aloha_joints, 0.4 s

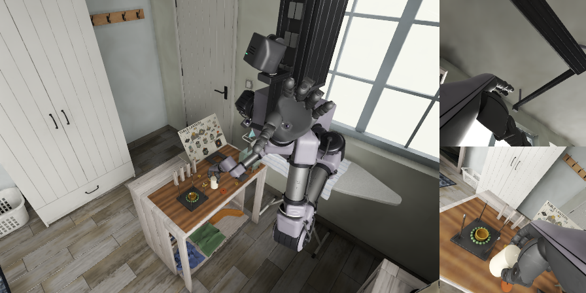R joints -43 -4 113 -43 -69 95, 151 -358 219, 0 0 -100, 13 -99 0, 41, tips 15 18 124, 23 74 125, 5 74 125, -12 41 57, -27 39 53. L joints 65 18 125 150 55 -150, 512 331 1127, 86 44 25, 36 -18 -92, 96, tips 15 12 123, 26 -105 124, 5 -106 125, -16 -106 122, -40 -102 103. Torso joints 760. Base. Camera 779 541 1322, -48 -64 -61, -80 60 0
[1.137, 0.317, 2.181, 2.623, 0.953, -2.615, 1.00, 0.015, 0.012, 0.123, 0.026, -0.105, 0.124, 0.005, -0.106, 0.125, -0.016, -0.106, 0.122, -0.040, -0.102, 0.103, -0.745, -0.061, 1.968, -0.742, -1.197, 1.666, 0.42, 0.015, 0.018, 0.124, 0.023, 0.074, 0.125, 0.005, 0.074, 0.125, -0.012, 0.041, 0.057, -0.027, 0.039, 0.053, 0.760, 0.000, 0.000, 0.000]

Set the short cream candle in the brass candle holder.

[1.138, 0.317, 2.180, 2.622, 0.953, -2.616, 1.00, 0.015, 0.012, 0.123, 0.026, -0.105, 0.124, 0.005, -0.106, 0.125, -0.016, -0.106, 0.122, -0.040, -0.102, 0.103, -0.463, 0.174, 1.942, -0.475, -1.632, 1.818, 0.27, 0.016, 0.035, 0.122, 0.022, 0.065, 0.124, 0.005, 0.065, 0.123, -0.012, 0.042, 0.056, -0.027, 0.040, 0.051, 0.760, 0.000, 0.000, 0.000]
